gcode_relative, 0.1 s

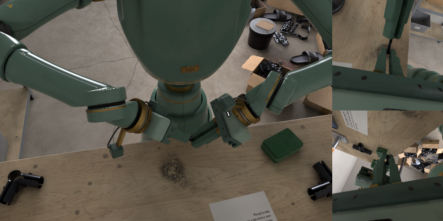R 454 -91 163, 0 70 -71, -77 -46 -45, 9. L 453 -54 135, 1 -75 -66, -100 -1 -1, 8. Camera 832 -185 759, -61 10 -79, 16 99 -1

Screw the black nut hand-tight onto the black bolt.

T1 G91 G1 X0.1 Y0.4 Z-0.4 A-0.8 B8.4 C-8.5 S0.0
T2 G91 G1 X0.0 Y0.0 Z0.0 A0.0 B0.0 C0.0 S0.5
